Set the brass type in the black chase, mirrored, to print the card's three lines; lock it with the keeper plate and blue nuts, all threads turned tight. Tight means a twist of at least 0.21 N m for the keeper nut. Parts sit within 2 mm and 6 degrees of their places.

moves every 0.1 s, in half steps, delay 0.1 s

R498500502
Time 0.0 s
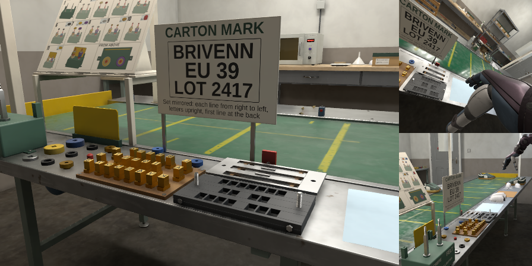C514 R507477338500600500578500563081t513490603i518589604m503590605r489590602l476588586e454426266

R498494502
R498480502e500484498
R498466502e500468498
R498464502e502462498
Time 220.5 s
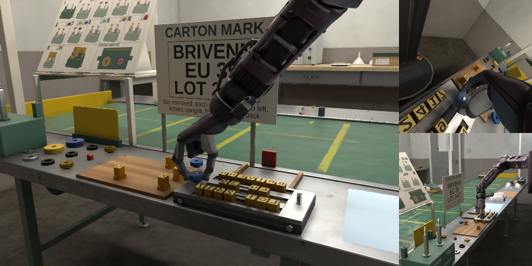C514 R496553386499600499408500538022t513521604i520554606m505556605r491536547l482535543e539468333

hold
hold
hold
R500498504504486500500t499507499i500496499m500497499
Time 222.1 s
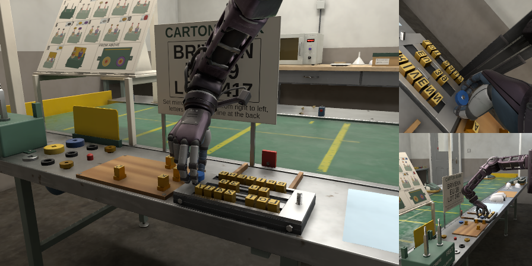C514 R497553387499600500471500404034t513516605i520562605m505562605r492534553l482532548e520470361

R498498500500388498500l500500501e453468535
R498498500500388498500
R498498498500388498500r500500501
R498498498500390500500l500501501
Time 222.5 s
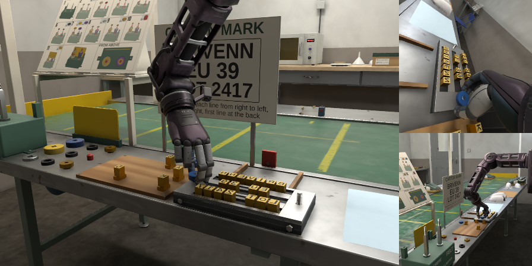C514 R497553387500600500557500418034t513516605i520562605m505562605r492534555l482532549e509462369

R498500500500390500500
R498500500500390500500
R498498500500390498500
R498498498500390500500e518486486
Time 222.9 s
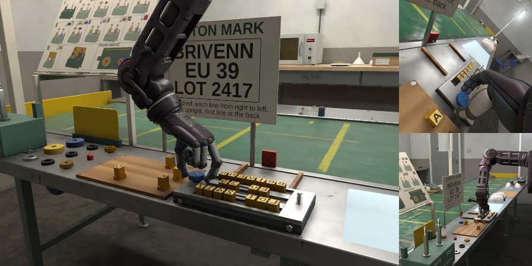C514 R497553387500600500599500483034t513516605i520562605m505562605r492534555l482533550e506456371

R496500498500390500500e547502471
R498500500502390500500e567512456
R498500502502390500500e580518440
R498500500502390500500e590522420
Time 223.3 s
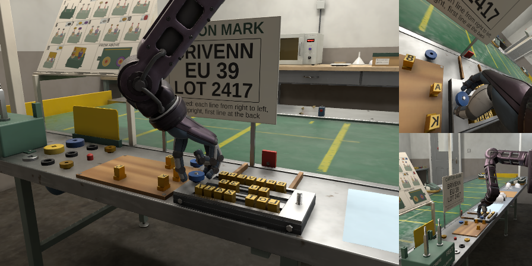C514 R496553387500600500582500557033t513516605i520562605m505562605r492534555l482533550e518457363

R498498500502394500500e592518406
R496498500502414500500e585536398
R496500502502438502500
R502500502502452500500e567586374
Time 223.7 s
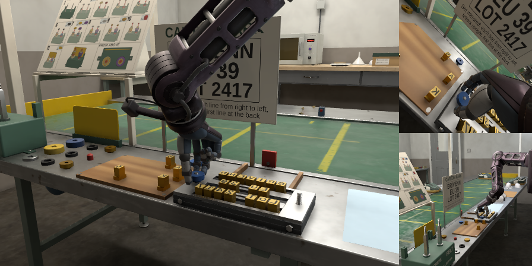C514 R496553386500600500537500593033t513516605i520562605m505562605r492534555l482533550e531461349

R506498502502454500500e549566391
R508500498500448498500e530532421
R502500500500424500500e517500446
R500502502500406500500e513484464
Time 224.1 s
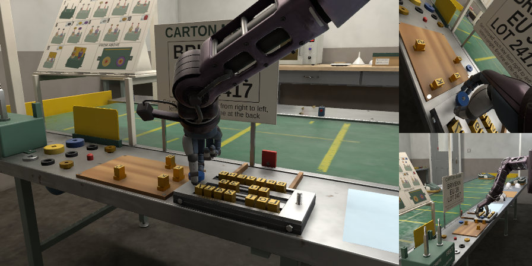C514 R496553386501600499493501600033t513516605i520562605m505562605r492534555l482533550e541472327

R500498502502410502500e504466494
R500498502502432502500
R500496504502464500500e493468526
hold
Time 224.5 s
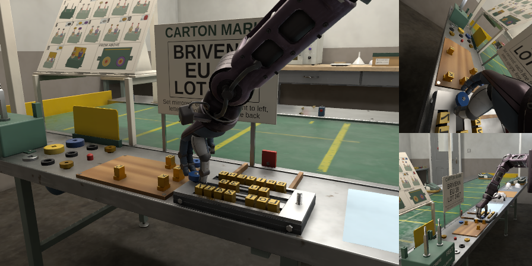C514 R497553387500600501447499585033t513516605i520562605m505562605r492534555l482533550e541465329

R498500498500498500500
R498500498
hold
Rt500503500i500498500m500498500
Rt500505500i500495500m500495500
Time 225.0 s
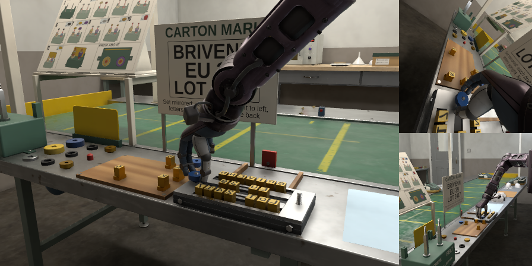C514 R497553387500600501446499584033t513516605i520562605m505562605r492534555l482533550e541465329

Rt500505500
Rt499500500i500495500m500495500
Rt500499500i500495500m500495500
Ri500495500m500495500
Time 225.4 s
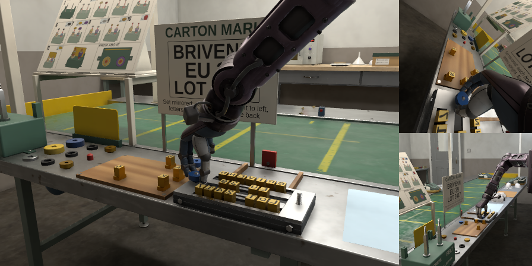C514 R497553387500600501446499584026t512518605i520556605m505556605r492534555l482533550e541465329

Rt500502500i500499500m500499500
Rt500508499i499499500m500499499l500500499
Rt501513497i499497499m500497498r500500498l500500498
Rt501514496i499495498m500495497l501500498
Rt501513497i499494498m500494498r500500497l501500498
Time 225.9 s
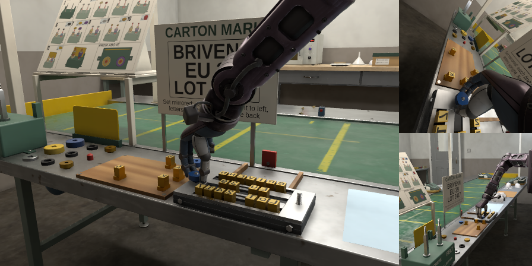C514 R497553387500600501446499584023t513519605i520555606m505556605r492534554l482533549e541465329

R496500502500518500500i499493498m500493498l501501498
R496498502500546500500r500500498e512582438
R498500498498576500500t501514497r500500498l500500498
R502498498498600500500
